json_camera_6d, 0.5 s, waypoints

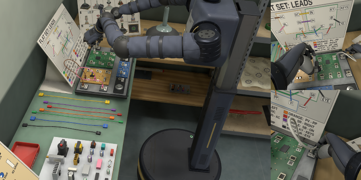R -242 -291 1951, -12 95 30, -99 -13 1, 0, tips 16 38 125, 16 54 126, 7 45 63, -10 43 56, -22 42 51. L -223 -265 1728, 11 37 92, 97 -23 -2, 10, tips 17 -29 107, 18 -64 108, 6 -44 74, -10 -41 66, -22 -39 60. Base. Camera 1899, 7 -75 -65
{"right": {"position": [-0.242, -0.291, 1.951], "rotation": [-0.051, 0.298, -0.953, -0.991, -0.130, 0.012], "gripper": 0.000, "thumb": [0.016, 0.038, 0.125], "index": [0.016, 0.054, 0.126], "middle": [0.007, 0.045, 0.063], "ring": [-0.010, 0.043, 0.056], "little": [-0.022, 0.042, 0.051]}, "left": {"position": [-0.223, -0.265, 1.728], "rotation": [-0.203, -0.901, 0.383, 0.973, -0.229, -0.023], "gripper": 0.010, "thumb": [0.017, -0.029, 0.107], "index": [0.018, -0.064, 0.108], "middle": [0.006, -0.044, 0.074], "ring": [-0.010, -0.041, 0.066], "little": [-0.022, -0.039, 0.060]}, "base": [0.000, 0.000, 0.000]}

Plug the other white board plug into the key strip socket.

{"right": {"position": [-0.242, -0.285, 1.956], "rotation": [-0.051, 0.301, -0.952, -0.992, -0.123, 0.014], "gripper": 0.000, "thumb": [0.017, 0.061, 0.116], "index": [0.021, 0.031, 0.115], "middle": [0.007, 0.044, 0.063], "ring": [-0.010, 0.043, 0.056], "little": [-0.022, 0.042, 0.052]}, "left": {"position": [-0.193, -0.180, 1.636], "rotation": [-0.140, -0.812, 0.567, 0.990, -0.135, 0.050], "gripper": 0.000, "thumb": [0.017, -0.034, 0.107], "index": [0.019, -0.055, 0.108], "middle": [0.006, -0.044, 0.074], "ring": [-0.010, -0.041, 0.065], "little": [-0.021, -0.039, 0.059]}, "base": [0.000, 0.000, 0.000]}
